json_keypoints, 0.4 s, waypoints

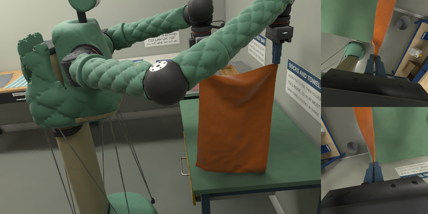R 823 -388 1301, 0 0 -100, -1 100 0, 3. L 565 -388 1299, 0 0 -100, 0 -100 0, 6. Base. Camera 445 -1346 1617, -5 90 -43, 99 0 -11
{"right": {"points": [822.5, -388.2, 1421.0, 822.7, -399.4, 1301.0, 822.6, -376.3, 1301.0]}, "left": {"points": [564.9, -388.3, 1418.5, 565.4, -401.4, 1298.5, 565.3, -375.1, 1298.5]}, "base": [0.0, 0.0, 0.000]}

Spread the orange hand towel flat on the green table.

{"right": {"points": [824.5, -321.9, 1384.9, 824.6, -331.7, 1264.9, 824.5, -311.6, 1264.9]}, "left": {"points": [565.3, -326.0, 1354.6, 565.8, -337.7, 1234.6, 565.7, -314.3, 1234.6]}, "base": [-0.1, -0.1, 0.000]}
